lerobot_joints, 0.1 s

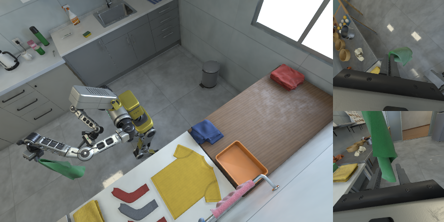R joints 77 17 -105 122 -6 -96 -79, 459 17 177, 96 16 -23, 17 -99 0, 41. L joints 106 8 -64 55 62 -97 164, 623 69 421, 58 0 -82, -69 -54 -48, 3. Torso joints 374. Base. Camera -34 820 1345, -18 -48 -86, -82 56 -14
{"right_j1.pos": 77.1, "right_j2.pos": 17.2, "right_j3.pos": -105.3, "right_j4.pos": 122.3, "right_j5.pos": -6.4, "right_j6.pos": -96.4, "right_j7.pos": -79.0, "right_grip.pos": 37, "left_j1.pos": 106.4, "left_j2.pos": 7.9, "left_j3.pos": -64.4, "left_j4.pos": 55.4, "left_j5.pos": 61.7, "left_j6.pos": -97.1, "left_j7.pos": 164.3, "left_grip.pos": 3, "t1.pos": 373.8, "forward.pos": 0.0, "left.pos": 0.0, "turn_left.pos": 0.0}

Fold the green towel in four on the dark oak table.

{"right_j1.pos": 77.1, "right_j2.pos": 17.2, "right_j3.pos": -105.3, "right_j4.pos": 122.3, "right_j5.pos": -6.4, "right_j6.pos": -96.4, "right_j7.pos": -79.0, "right_grip.pos": 37, "left_j1.pos": 106.4, "left_j2.pos": 7.9, "left_j3.pos": -64.6, "left_j4.pos": 55.4, "left_j5.pos": 61.6, "left_j6.pos": -97.3, "left_j7.pos": 163.8, "left_grip.pos": 2, "t1.pos": 373.8, "forward.pos": 0.0, "left.pos": 0.0, "turn_left.pos": 0.0}
